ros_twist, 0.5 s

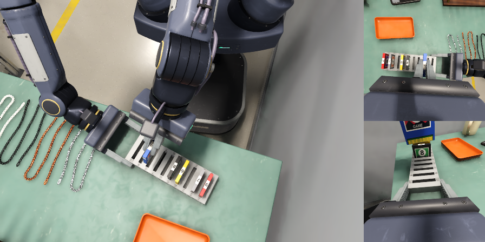R 536 -147 819, 33 83 -45, 93 -37 0, 77. L 558 -88 954, 42 -26 -87, -37 -92 9, 7. Camera 686 -2 1501, -33 -5 -94, -13 99 -1

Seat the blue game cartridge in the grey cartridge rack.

right_twist: {linear: {x: 0.000, y: 0.000, z: 0.000}, angular: {x: 0.00, y: 0.00, z: 0.00}}
right_gripper: {position: 0.067}
left_twist: {linear: {x: -0.032, y: -0.076, z: -0.085}, angular: {x: -0.10, y: -0.01, z: 0.00}}
left_gripper: {position: 0.000}
